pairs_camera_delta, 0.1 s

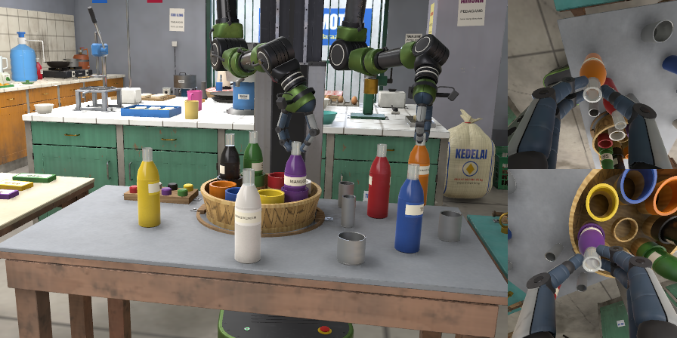R 108 -60 1347, -3 97 24, -84 -15 52, 19, tips 0 -21 145, 12 14 147, -12 15 146. L 452 -88 1431, -2 97 22, -39 20 -90, 15, tips 0 19 145, 12 -14 146, -12 -12 147. Base. Camera 1210, 1 -97 -23

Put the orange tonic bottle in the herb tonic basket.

R: position x=+0 y=-11 z=-2 rotation rx=+0.0 ry=+0.5 rz=+0.1 grip=+13 thumb thumb_x=+0 thumb_y=-8 thumb_z=+0 index index_x=+0 index_y=+12 index_z=+0 middle middle_x=+0 middle_y=+10 middle_z=+0 | L: position x=-5 y=-63 z=-15 rotation rx=+0.0 ry=+2.4 rz=+0.6 grip=-15 thumb thumb_x=+0 thumb_y=-15 thumb_z=-6 index index_x=+0 index_y=+12 index_z=-5 middle middle_x=+0 middle_y=+13 middle_z=-6
